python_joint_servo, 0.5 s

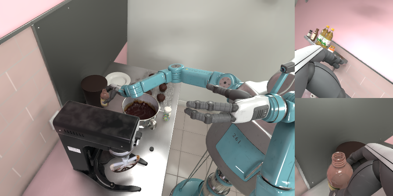R joints 37 66 -35 91 18 -77 135, 529 -596 299, 69 -12 -72, -18 -98 -1, 40, tips 15 17 125, 21 72 125, 4 73 125. L joints 92 -5 -29 108 21 -102 108, 436 -57 777, 45 -86 -23, -89 -42 -16, 96, tips 15 12 123, 21 -106 124, 4 -106 125. Torso joints 502. Camera 715 150 1076, -37 -60 -71, -89 46 8
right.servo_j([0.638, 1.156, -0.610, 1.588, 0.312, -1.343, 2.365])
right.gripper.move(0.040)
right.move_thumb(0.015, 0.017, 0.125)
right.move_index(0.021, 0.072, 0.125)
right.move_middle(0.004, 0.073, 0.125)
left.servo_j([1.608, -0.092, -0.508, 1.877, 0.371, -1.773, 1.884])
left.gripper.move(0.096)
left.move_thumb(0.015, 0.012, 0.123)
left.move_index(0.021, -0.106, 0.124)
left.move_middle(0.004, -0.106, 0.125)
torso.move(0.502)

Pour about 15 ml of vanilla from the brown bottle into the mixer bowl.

right.servo_j([0.335, 1.421, -0.515, 1.874, 0.567, -1.380, 2.676])
right.gripper.move(0.026)
right.move_thumb(0.017, 0.039, 0.120)
right.move_index(0.020, 0.058, 0.122)
right.move_middle(0.004, 0.065, 0.123)
left.servo_j([1.609, -0.091, -0.507, 1.877, 0.372, -1.774, 1.884])
